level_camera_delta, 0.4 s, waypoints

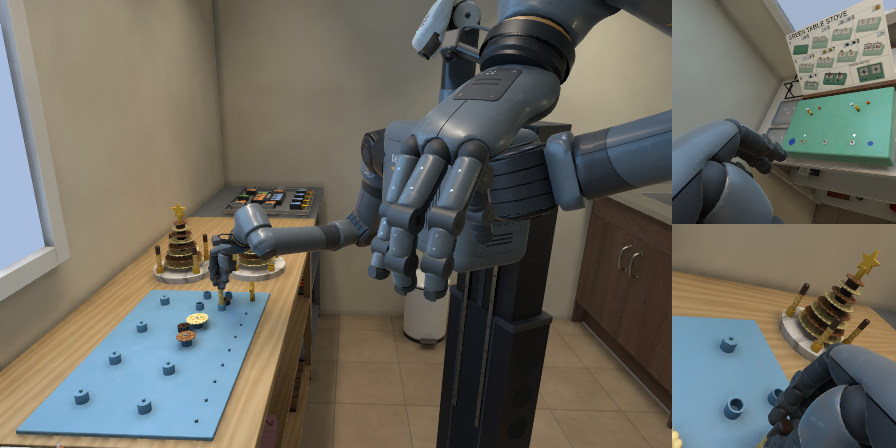R -300 506 1084, -13 99 -6, -63 -3 78, 6, tips 17 35 123, 25 59 124, 6 56 124, -13 40 64. L 83 120 325, 0 100 0, 73 0 69, 96, tips 17 13 122, 29 -106 123, 6 -107 125, -18 -107 121. Base. Camera 596, 0 30 95, 100 -1 0

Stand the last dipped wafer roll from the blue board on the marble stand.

R500496500500500500494t500503499i500497499m500499499r500501497 L500500500 B500500500
